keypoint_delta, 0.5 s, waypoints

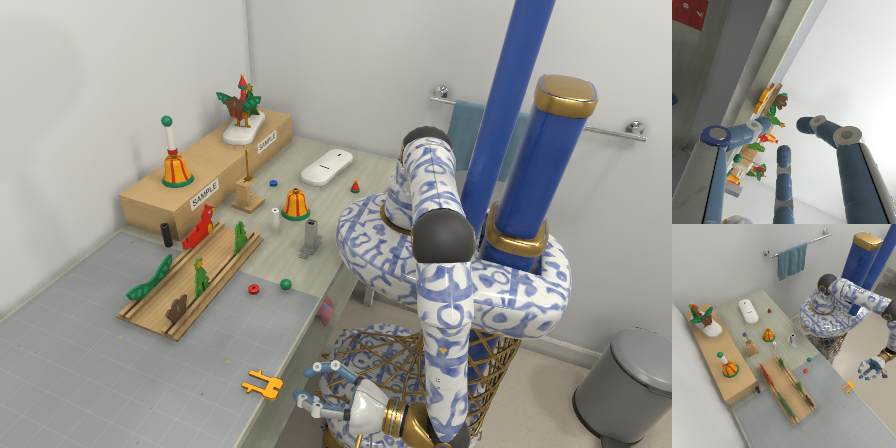R -14 716 441, -93 9 35, -8 -100 2, 35, tips 0 -26 147, 22 12 147, -22 12 147. Base. Camera 766, 3 61 79, 100 -6 0

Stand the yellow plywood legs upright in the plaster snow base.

R489531508501504499500496500i500500500m500500500 B500500500
